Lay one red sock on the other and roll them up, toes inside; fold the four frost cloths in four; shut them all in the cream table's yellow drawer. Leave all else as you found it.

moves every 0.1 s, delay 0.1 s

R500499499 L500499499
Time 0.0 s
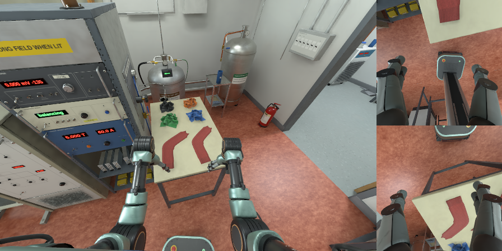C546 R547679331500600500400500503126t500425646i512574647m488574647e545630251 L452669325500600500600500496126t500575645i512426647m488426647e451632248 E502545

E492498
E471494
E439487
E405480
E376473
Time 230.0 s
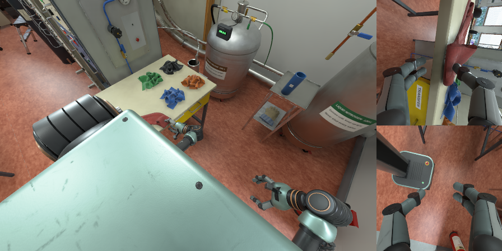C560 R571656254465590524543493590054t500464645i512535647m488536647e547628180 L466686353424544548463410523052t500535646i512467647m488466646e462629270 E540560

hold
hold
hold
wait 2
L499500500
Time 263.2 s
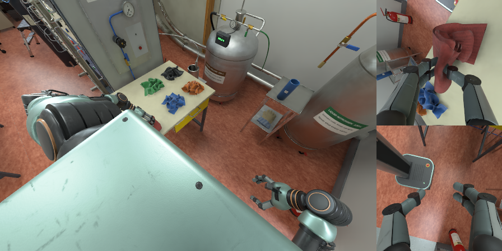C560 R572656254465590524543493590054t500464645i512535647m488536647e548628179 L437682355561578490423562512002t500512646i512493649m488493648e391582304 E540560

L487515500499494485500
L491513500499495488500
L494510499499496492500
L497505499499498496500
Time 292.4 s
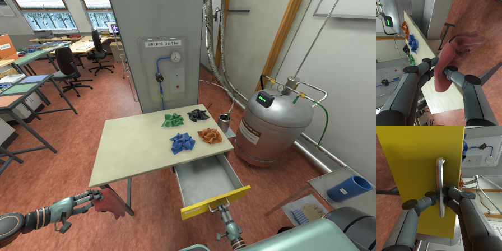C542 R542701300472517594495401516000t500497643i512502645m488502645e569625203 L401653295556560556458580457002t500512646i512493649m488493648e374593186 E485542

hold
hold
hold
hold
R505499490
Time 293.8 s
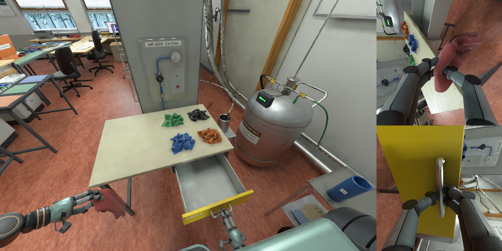C542 R544701294472517594495401516000t500497643i512502645m488502645e570623200 L401653295556560556458580457002t500512646i512493649m488493648e374594186 E485542

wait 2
Rt500518489i500487493
R503499496t500509495i500493497m500493497
Rt500499500i500500501m500501500
R503499497t500498500i500502500m500502500
R502500498t500491500i500510500m500510500
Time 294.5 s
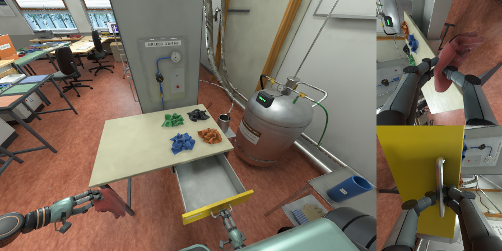C542 R544701294472517594495401516000t500496644i512503646m488503645e570623201 L401653295556560556458580457002t500512646i512493649m488493648e374594186 E485542

R501500499t500484501i500513500m500514500
R500500500t500481502i500519501m500518501
Rt500486501i500515501m500515501
R500500501
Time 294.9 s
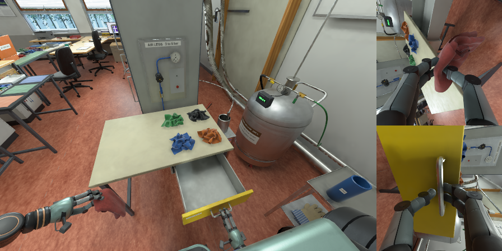C542 R544701294472517594495401516017t500482645i512515646m488516646e570623201 L401653295556560557457580457002t500512646i512493649m488493648e374594187 E485542

hold
hold
R501499500
hold
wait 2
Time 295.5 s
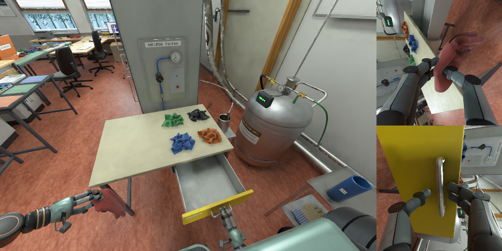C542 R544701295472517594495401516034t500474645i512525646m488525646e570623201 L401653295556560557458580457002t500512646i512493649m488493648e374594187 E485542

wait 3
R503499494
R505498487
R507496479
R508495475
R509495473
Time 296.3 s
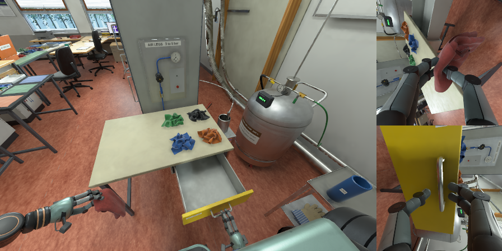C542 R545701290472517594495401516034t500474645i512525646m488525646e571621198 L401653295556560556457580457002t500512646i512493649m488493648e374594187 E485542

R509495475
R508496479
R505497486
R503499492
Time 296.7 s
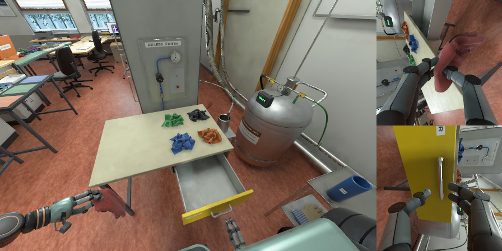C542 R549699280472517594495401516034t500474645i512525646m488525646e572616193 L401653295556560557457580457002t500512646i512493649m488493648e374594187 E485542

hold
hold
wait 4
R500500501
hold
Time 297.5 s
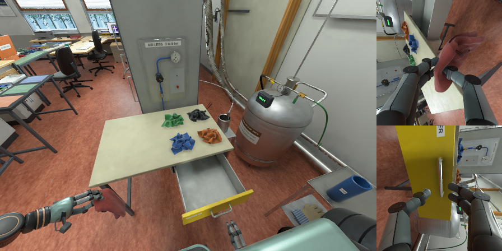C542 R549699278472517594495401516034t500474645i512525646m488525646e573616193 L401653295556560557457580457002t500512646i512493649m488493648e374594187 E485542

hold
hold
R501497500 L501497500
R501491500e500491500 L501491500e501492500
R501483500e500482500 L501482500e501484500
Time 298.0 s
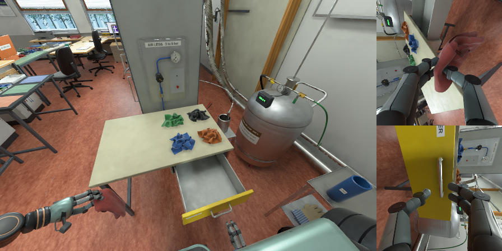C542 R549698278472517594495401516034t500474645i512525646m488525646e573616193 L401653295556560557458580457002t500512646i512493649m488493648e373593187 E485542

R501476499e500475499 L501475500e499475500
R501473500e501475497 L501473500e496470500
R501475500e501476497 L501474500e497473500
R501478500e500478499 L501477500e499477500
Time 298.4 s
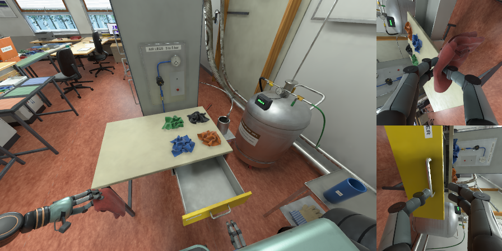C542 R549697278472517594495401516034t500474645i512525646m488525646e573615192 L401652295556560557457580457002t500512646i512493649m488493648e373592187 E485542

R500479500e499479500 L501478500e500479500
R500482500e499481502 L501482500e503485499
R500489500e498487505 L501489500e506493499
R501496500
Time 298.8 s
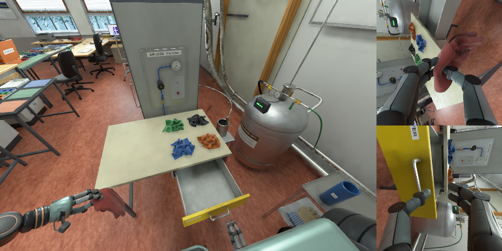C542 R549697278472517594495401516034t500474645i512525646m488525646e573615192 L401652295556560556457580457002t500512646i512493649m488493648e373592187 E485542

hold
L501499500
hold
hold
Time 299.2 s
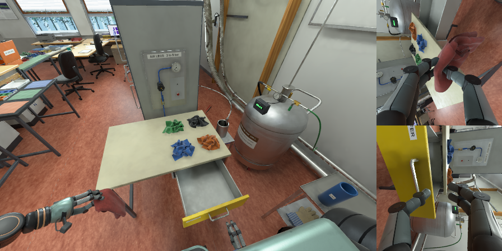C542 R549699278472517594495401516034t500474645i512525646m488525646e573616193 L401653295556560557457580457002t500512646i512493649m488493648e374594187 E485542

hold
hold
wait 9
B500500499
B501499493
